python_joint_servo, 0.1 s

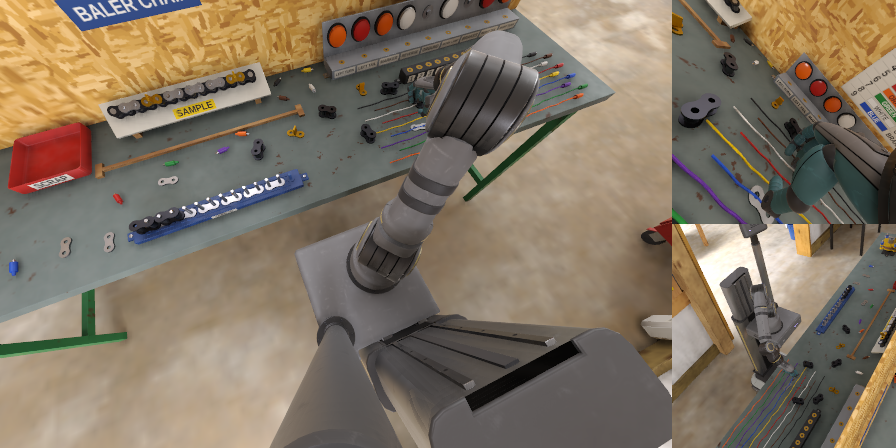R joints 51 18 2 101 42 44 -77, 425 -293 81, 0 1 -100, 100 2 0, 19, tips 13 17 90, 14 62 92, 6 36 63. Torso joints 513. Base. Camera -8 136 579, 34 -13 -93, -37 -93 0
arm.servo_j([0.897, 0.320, 0.031, 1.761, 0.731, 0.766, -1.352])
arm.gripper.move(0.019)
arm.move_thumb(0.013, 0.017, 0.090)
arm.move_index(0.014, 0.062, 0.092)
arm.move_middle(0.006, 0.036, 0.063)
torso.move(0.513)
base.move(0.000, 0.000, 0.000)

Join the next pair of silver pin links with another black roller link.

arm.servo_j([0.897, 0.318, 0.031, 1.763, 0.731, 0.765, -1.352])
arm.move_index(0.014, 0.063, 0.091)
arm.move_middle(0.006, 0.036, 0.062)
base.move(0.001, -0.020, 0.000)
